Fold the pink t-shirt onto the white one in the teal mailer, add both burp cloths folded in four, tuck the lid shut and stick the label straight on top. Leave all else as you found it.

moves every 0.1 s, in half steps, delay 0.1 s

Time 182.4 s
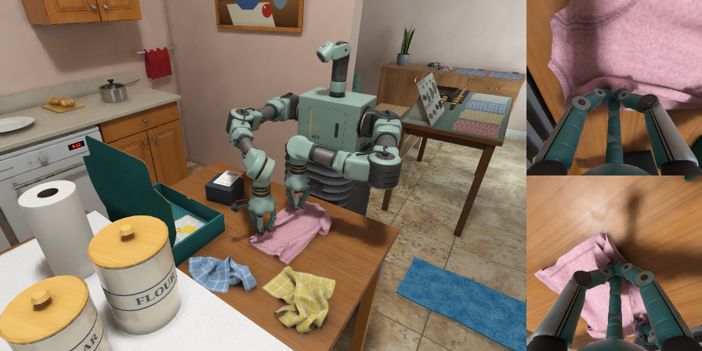C530 R495668453500600500514500599000t500496647i505503648m490508647e477597521 L527666485500600500486500401000t500507647i505493648m496497647e583605443

Lt500470478
hold
hold
R499496503 Lm534520465
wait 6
Rt500529478i465479464m536477467 Li466524465m534519466
Rt500518486i475485476m526483478 Lt500481486i476518477m523513478
Rt500495496i499499492m504495493 Lt500503496i499504493m500500494
Rt500478500i516509498m488505499 Lt500519500i517494499m482489500
Rt500478501i520512500m485508500 Lt500521501i521492501m479486502
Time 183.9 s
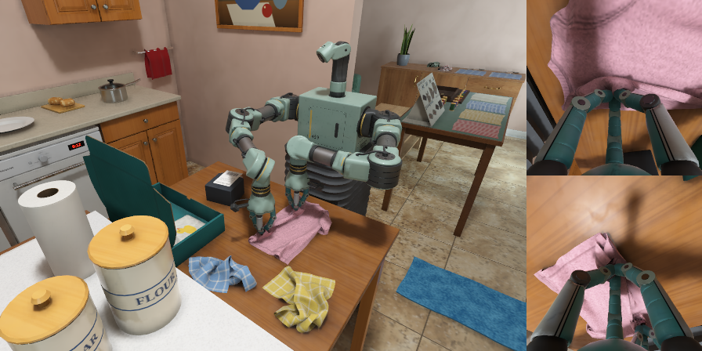C530 R495668454500600500514500599001t500494645i506503646m490507646e476597521 L527667485500600500486500401000t500508646i504493646m495499645e583605443

Rt500479502i520513503m484509502 Li519492502m483488503
Rt500493501i509506502m492504502 Lt500506500i509496501m492495501
Rm498501501 Lt500501500
Rt500501500i499499500m501500500
Rt500507498i491495497m509495497
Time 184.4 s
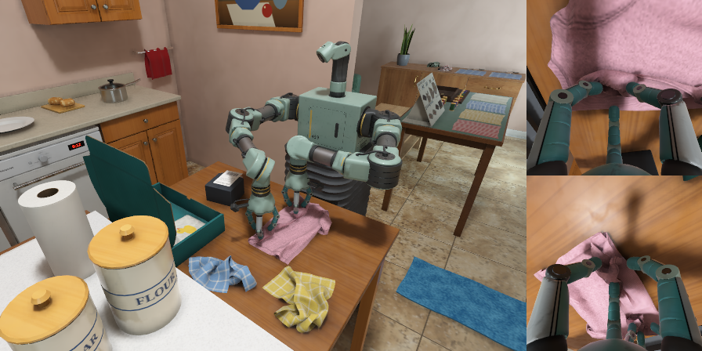C530 R495668454500600500514500599042t500471647i525515647m475514647e476597521 L527667485500600500486500401040t500528646i524486646m476486646e583605443

Rt500511496i486492494m514492494
Rt500509497i489493496m511494496
Rt500495502i506503503m494503503
Ri510506504m490506504
hold
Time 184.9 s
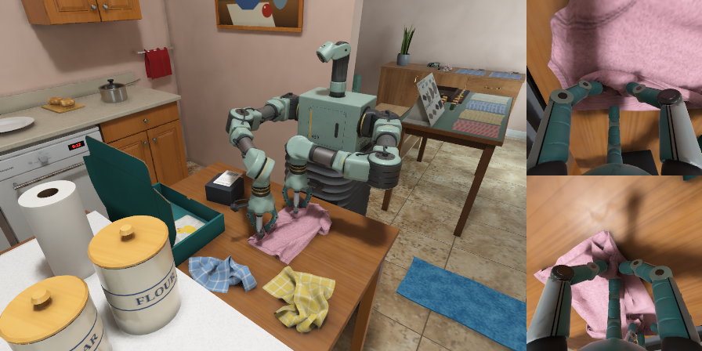C530 R495668454500600500514500599027t500476645i518510645m482510645e476597521 L527667485500600500486500401040t500528647i524486646m476486646e583605443

hold
hold
hold
R501490502 L501488502
R501480502 L501478502
R503464501 L503464501
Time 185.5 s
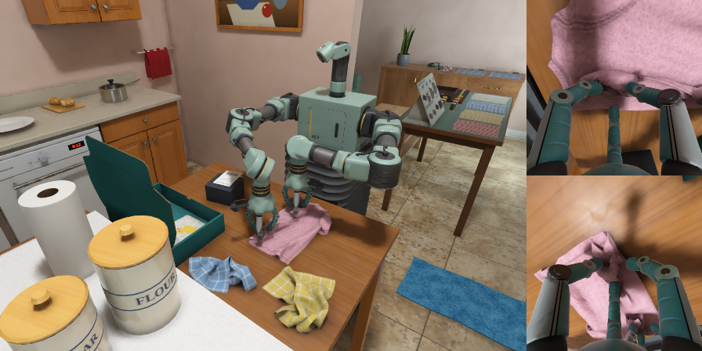C530 R495668453500600500514500599040t500472647i524514646m476514646e476597521 L527666485500600500486500401040t500528647i524486646m476486646e583605443

R504456503 L503456501
R504456503 L503456501
R504462503 L503464501
L501476502
L501486502
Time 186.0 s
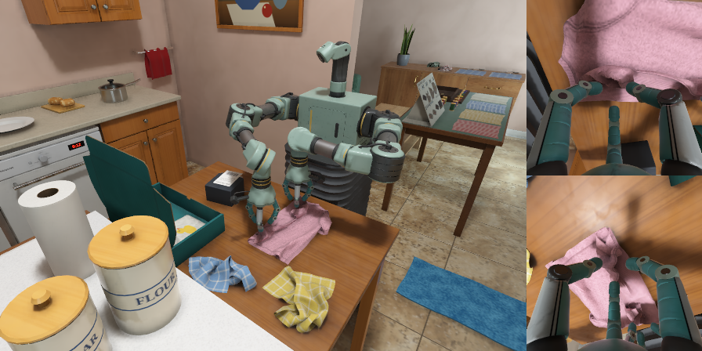C530 R495660453500600500514500599040t500472647i524514646m476514646e477592521 L528659484500600500486500401040t500528647i524486646m476486646e584600443

R501494502
hold
hold
hold
B500504500
B501516500
